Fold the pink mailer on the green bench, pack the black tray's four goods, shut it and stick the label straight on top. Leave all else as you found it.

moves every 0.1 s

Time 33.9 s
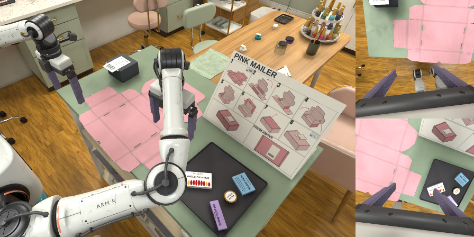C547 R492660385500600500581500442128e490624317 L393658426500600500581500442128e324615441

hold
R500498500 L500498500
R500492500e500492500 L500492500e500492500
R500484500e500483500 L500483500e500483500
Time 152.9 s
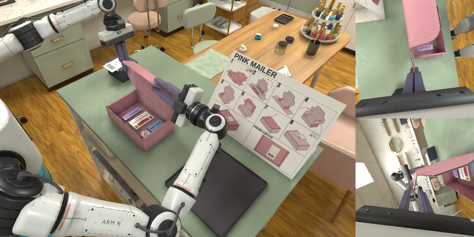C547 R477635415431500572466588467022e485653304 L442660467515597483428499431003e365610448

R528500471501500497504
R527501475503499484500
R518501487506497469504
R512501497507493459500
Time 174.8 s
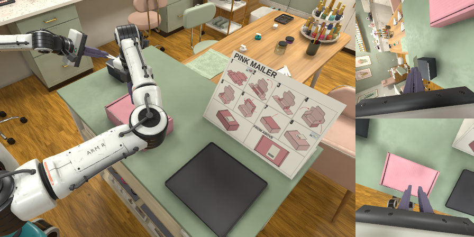C547 R460660416499600499582500443022e479610345 L421650479556557560461582458000e308611431

R515500505500505500500 L532501444500502500500e531496499
R515500505501505499500 L532501444
R515500505501505499500 L532503443
R515500505500506500500 L532504443499502500500
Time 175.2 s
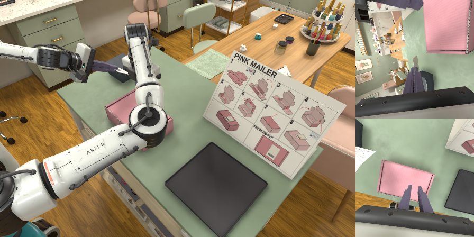C547 R467660418500600500578500437022e479610346 L435651454557557559460582459000e323611429

R515500505500506500500 L532506444
R515500505500505499500 L532507445500502500500
R515500505500505499500 L532508444
R514500505501505500500 L529509448e543503478
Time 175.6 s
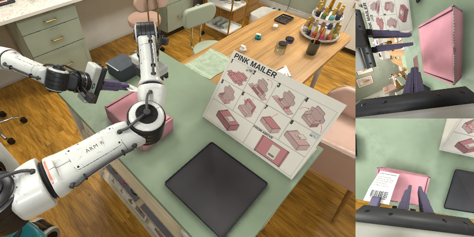C547 R473660420500600499572499431022e478609347 L450654429558558557459582459000e342613423

R508500503501503500500 L518513467500501500500
L506517489
L498519499
L496518498
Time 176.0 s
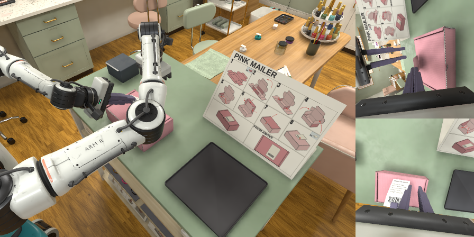C547 R475660421500600500570500429022e478608347 L454660421559558557459582460000e349616419

L494517494
R500500500 L494516494
R497503503 L494514495
R494507506 L495510497
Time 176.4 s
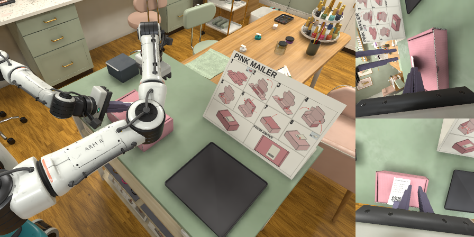C547 R475660421500600500570500429022e477608348 L452667418559557557459582460000e348620419

R491510508 L497508498
R489512509 L498507498
R489513509 L498506497
R489512509 L498506497
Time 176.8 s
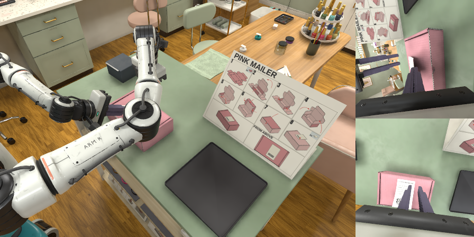C547 R471665425500600500570500429022e474611351 L451670418559558557459582460000e348622419

R489512509 L498506498
R489512510 L498506498
R489512510 L497507498
R489511509 L498506498
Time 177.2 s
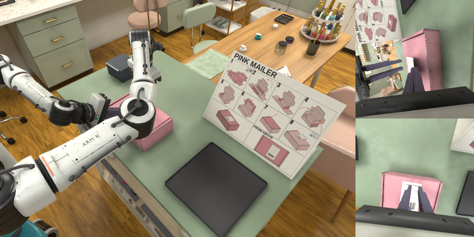C547 R466671429500600500570500429022e471613355 L450673416559558557459582460000e347624419

R494507505 L499503499
hold
R500500500
hold
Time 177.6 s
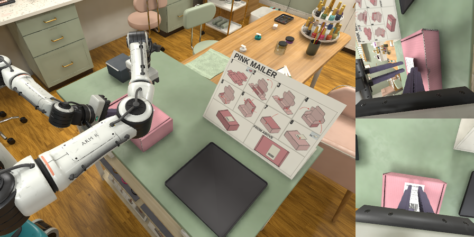C547 R464672431500600500570500429022e469614356 L449674416559558557459582460000e347625419

R499502500
R500509500500501500500 L500500500
R500516500
R500517500
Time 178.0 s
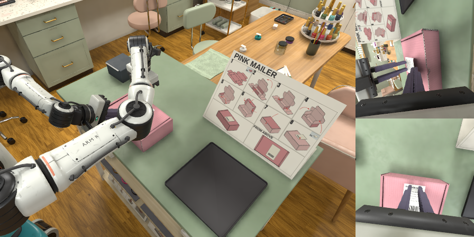C547 R464676431500600500569500428022e469616356 L449674416559558557459582460000e347624419

R500513500 L500500500500500500512
R500507500
hold
hold
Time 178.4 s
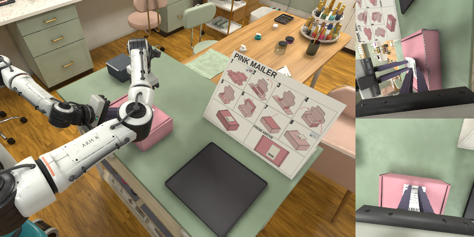C547 R464678431500600500569500428022e469617356 L449674416559557557459582460012e347624418

hold
hold
L499500500
L492496493e500494502
